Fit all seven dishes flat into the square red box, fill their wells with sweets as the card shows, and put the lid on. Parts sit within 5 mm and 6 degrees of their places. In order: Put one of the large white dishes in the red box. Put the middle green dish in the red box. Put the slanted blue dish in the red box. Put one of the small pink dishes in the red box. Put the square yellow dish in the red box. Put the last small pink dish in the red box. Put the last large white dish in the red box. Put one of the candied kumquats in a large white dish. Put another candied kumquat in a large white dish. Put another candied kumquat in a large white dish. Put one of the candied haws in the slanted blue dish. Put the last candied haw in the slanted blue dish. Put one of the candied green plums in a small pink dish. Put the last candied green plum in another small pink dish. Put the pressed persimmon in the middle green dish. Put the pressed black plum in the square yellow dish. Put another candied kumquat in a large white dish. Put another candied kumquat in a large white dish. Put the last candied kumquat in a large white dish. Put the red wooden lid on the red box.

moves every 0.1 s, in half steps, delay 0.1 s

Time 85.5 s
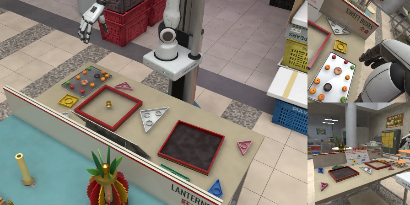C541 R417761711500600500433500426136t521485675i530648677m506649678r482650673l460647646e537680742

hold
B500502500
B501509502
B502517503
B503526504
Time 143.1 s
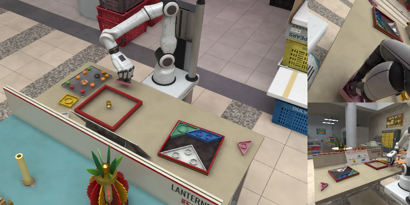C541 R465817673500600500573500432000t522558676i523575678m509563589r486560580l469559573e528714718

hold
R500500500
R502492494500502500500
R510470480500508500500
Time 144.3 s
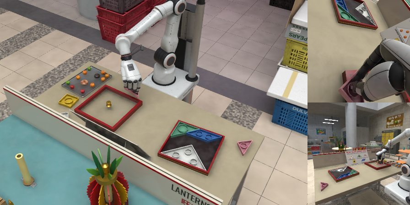C541 R481811637500600504534504406000t522558676i523575678m509563589r486560580l469559573e539715727

R547498403492538502500
R541498413492534504500
R537498419492532504500
R537498421494530502500
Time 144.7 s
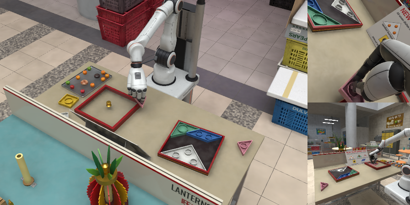C541 R491811617500600503508503400000t522558676i523575678m509563589r486560580l469559573e535715731

R537498423494528500500
R533498427494528502500
R533498429496528502500
R535498427496526502500
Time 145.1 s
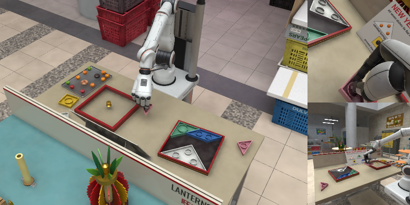C541 R499811600500600502485502401000t522558676i523575678m509563589r486560580l469559573e530714727

R533498425496526502500
R535498423496528500500
R537498419498530500500
R541500411498534502500
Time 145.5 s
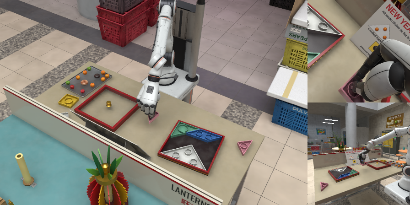C541 R507811584501600502465502406000t522558676i523575678m509563589r486560580l469559573e526714715

R544500401498538502500
R548500393498540502500
R550504387498542502500
R548526391500540502500
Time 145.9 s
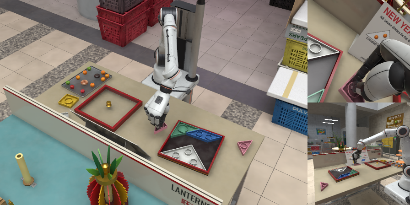C541 R517811562501600502439502421000t522558676i523575678m509563589r486560580l469559573e527717693

R543540405500534502500
R531514434498524502500
R519482458496516500500
R508498482
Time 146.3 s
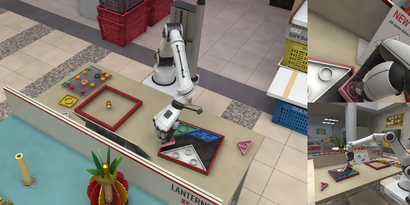C541 R526815543500600502422501437000t522558676i523575678m509563589r486560580l469559573e533728669

R502536496500502500500
R500536502
R500512502
hold
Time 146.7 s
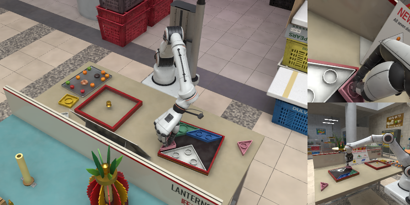C541 R526820542500600502421502439000t522558676i523575678m509563589r486560580l469559573e534731665

hold
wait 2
R498496504
hold
hold
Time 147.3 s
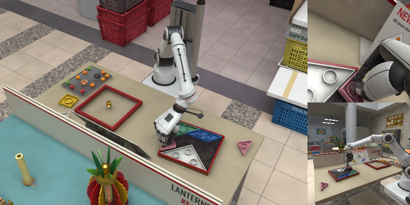C541 R526819542500600502421501439000t522558676i523575678m509563589r486560580l469559573e534731665

hold
R502498504498498500500
R506500506
R506500508496496502500
R506500506
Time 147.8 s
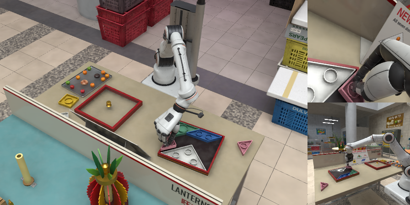C541 R527820542500600501422501438000t522558676i523575678m509563589r486560580l469559573e534730666

R502500506
R500506504
R500512502
R500516502
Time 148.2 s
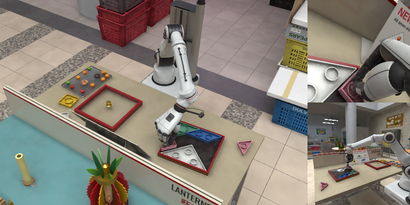C541 R527821543499600499422499437000t522558676i523575678m509563589r486560580l469559573e534729667

R500518502
R498516502
R496512500
R494506498
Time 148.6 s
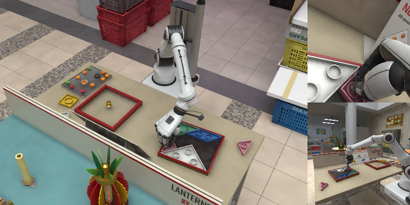C541 R527825543499600500422499437000t522558676i523575678m509563589r486560580l469559573e534730666

R494504498
R494502498
hold
hold
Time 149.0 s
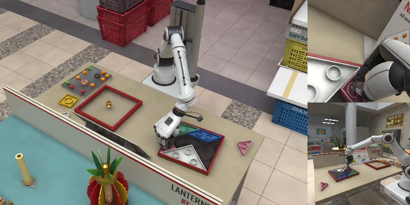C541 R526826542499600500422499437000t522557676i523574678m509563589r486560580l469559573e534731665

R498500502
hold
Rt502510497i502490496
Rt501503499i501497499
R498498502t500499500i500501500
Rt500499500i500501500
Rt500499500i500502500
hold
R500498502i499501500
R500492502
R500482502
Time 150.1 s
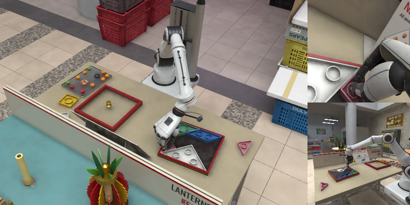C541 R526826542500600500422499437000t522555677i524576678m509563589r486560580l469559573e534731665

R500466502
R498456504i500501500m500500503r501498503l500498503
R486458510t500499500i500502501m500498510r501498509l499499505
R470470520500502500500m500500508r501498508l500499504
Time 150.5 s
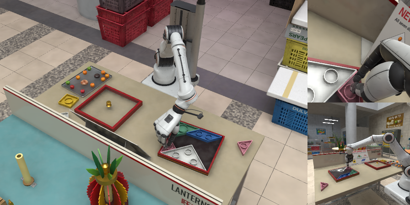C541 R526820542499600499422499437000t522555677i523577678m509563590r486559581l469558573e534730666

R445486537500506500500t499499500m500500504r500499504l501498507
R423494551500508500500i500501500m500498505r499500503
R405498563500508500500m500498506r499500503l501499505
R397496570500508500500r500500503
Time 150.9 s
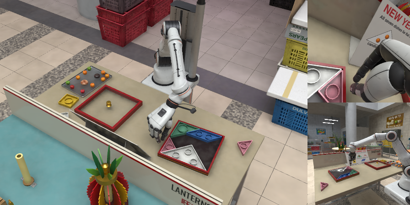C541 R515817548499600499420499440000t521554677i523579679m509562599r486557589l469555582e530725673

R393498572500510500500m500501503r500500503l501500502
R395498570500510500500r500500503
R393498570502510500500m499501502
R393496570502510502500
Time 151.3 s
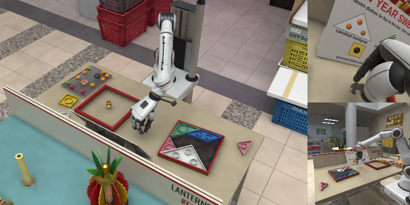C541 R492817563500600499417499445000t521554676i523580678m509561604r486557593l470555585e524720684

R393496570500512502500
R395498570500510502500
R391498572502510502500
R395498570502510502500
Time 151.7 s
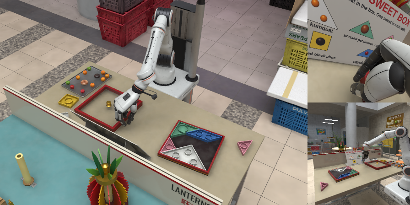C541 R468817578500600499413500451000t521554676i523580679m508562605r486557594l470555585e520717693

R395498570500510502500
R395498570500510502500
R393498572502512502500
R393498570502512502500
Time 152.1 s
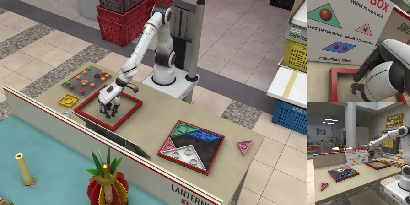C541 R445816592501600499410500457000t521554676i523580679m508562605r486557594l470555585e516716698

R393498570500510502500
R393498570500510502500
R393498570500510502500
R393498570500510502500
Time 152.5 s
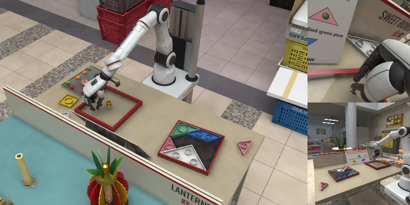C541 R421817607501600499407501464000t521554676i523580679m508562605r486557594l470555585e511717699

R395498568500510504500
R393498570502510504500
R393498570502510502500
R397498568500510502500
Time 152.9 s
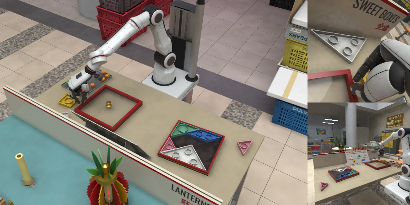C541 R398817622501600500404501471000t521554676i523580679m508562605r486557594l470555585e503719698

R403500564500510504500
R415502555500510504500
R439498539
R460496527502504502500
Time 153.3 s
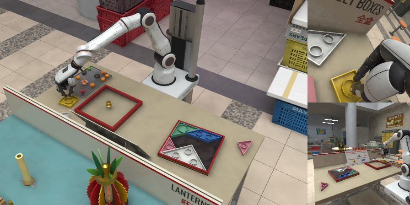C541 R377817635501600499402501478000t521554676i523580679m508562605r486557594l470555585e493722698

R484508512
R496522502
R502518500
hold
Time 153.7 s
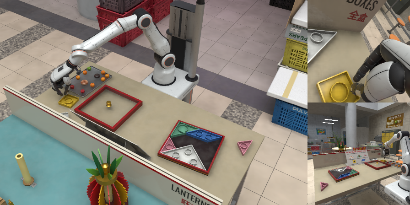C541 R371819639501600500402501480000t521554676i523580679m508562605r486557594l470555585e489724697

hold
hold
R502498500
R504498498
hold
